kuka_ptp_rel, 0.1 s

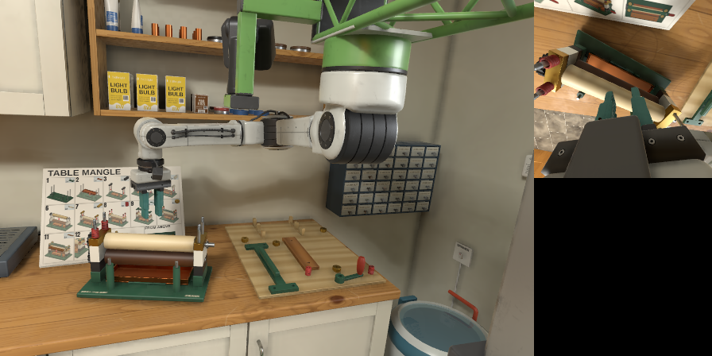R joints 0 84 -93 103 83 -88 77, 724 381 1093, 1 0 -100, 44 -90 0, 28. Torso joints 574. Base. Camera -210 300 1423, 94 -25 -23, -24 -97 6

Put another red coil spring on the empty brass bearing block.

PTP_REL {A1 3.37, A2 0.09, A3 -0.60, A4 2.92, A5 -0.02, A6 0.01, A7 1.15}
